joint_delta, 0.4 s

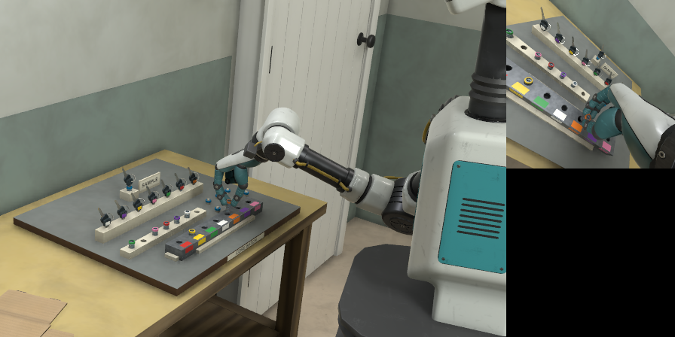R joints 12 40 108 28 -79 23, 490 -423 83, 0 0 -100, 98 -22 0, 6, tips 15 35 124, 24 56 125, 6 56 125, -10 42 60, -21 40 54. Torso joints 342. Base. Camera 79 1024 773, 23 -90 -38, -96 -28 9

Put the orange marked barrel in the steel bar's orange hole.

R493484483485520489494t500504498i500497499m500498499r500500500l501500500 B500500500
